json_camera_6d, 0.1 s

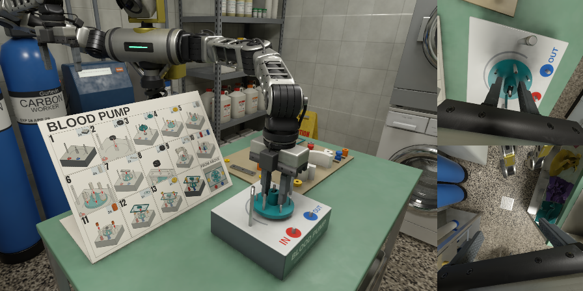R -507 -256 890, -1 92 40, 96 13 -26, 110. L 121 107 597, -1 92 40, 72 28 -63, 30. Base. Camera 440, 1 -92 -40
{"right": {"position": [-0.507, -0.256, 0.890], "rotation": [0.293, -0.376, 0.879, 0.956, 0.127, -0.264], "gripper": 0.110}, "left": {"position": [0.121, 0.107, 0.597], "rotation": [0.691, -0.281, 0.666, 0.723, 0.280, -0.632], "gripper": 0.030}, "base": [0.000, 0.000, 0.000]}

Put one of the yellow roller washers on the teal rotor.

{"right": {"position": [-0.507, -0.256, 0.890], "rotation": [0.293, -0.376, 0.879, 0.956, 0.127, -0.264], "gripper": 0.110}, "left": {"position": [0.121, 0.097, 0.592], "rotation": [0.691, -0.281, 0.666, 0.723, 0.280, -0.632], "gripper": 0.038}, "base": [0.000, 0.000, 0.000]}
